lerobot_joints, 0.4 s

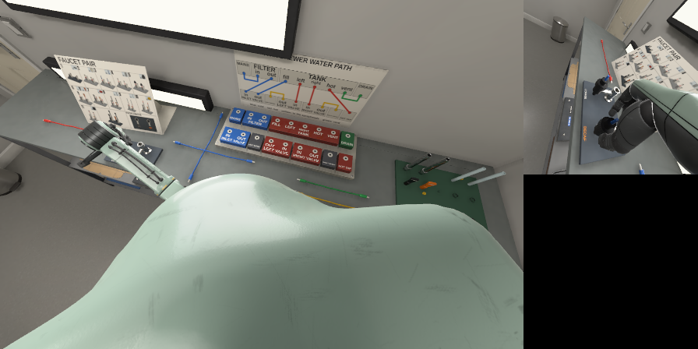R joints -35 32 91 -7 -85 8, 639 388 996, 2 0 -100, 91 42 1, 26, tips 19 25 149, 20 88 150, 8 52 90, -13 48 80. Torso joints 684. Base. Camera 86 -20 1641, 38 -14 -91, -34 -94 0
{"j1.pos": -35.2, "j2.pos": 31.5, "j3.pos": 91.2, "j4.pos": -6.6, "j5.pos": -85.4, "j6.pos": 8.3, "grip.pos": 23, "thumb_x.pos": 19.0, "thumb_y.pos": 25.0, "thumb_z.pos": 149.0, "index_x.pos": 19.6, "index_y.pos": 87.9, "index_z.pos": 150.1, "middle_x.pos": 8.1, "middle_y.pos": 52.4, "middle_z.pos": 89.7, "ring_x.pos": -13.4, "ring_y.pos": 48.4, "ring_z.pos": 79.6, "t1.pos": 684.3, "forward.pos": 0.0, "left.pos": 0.0, "turn_left.pos": 0.0}

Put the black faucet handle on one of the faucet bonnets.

{"j1.pos": -35.2, "j2.pos": 33.4, "j3.pos": 93.0, "j4.pos": -6.6, "j5.pos": -89.2, "j6.pos": 7.8, "grip.pos": 22, "thumb_x.pos": 19.2, "thumb_y.pos": 24.7, "thumb_z.pos": 149.1, "index_x.pos": 19.6, "index_y.pos": 87.3, "index_z.pos": 150.1, "middle_x.pos": 8.1, "middle_y.pos": 52.6, "middle_z.pos": 89.6, "ring_x.pos": -13.5, "ring_y.pos": 48.7, "ring_z.pos": 78.9, "t1.pos": 684.3, "forward.pos": -0.1, "left.pos": 0.0, "turn_left.pos": 0.0}
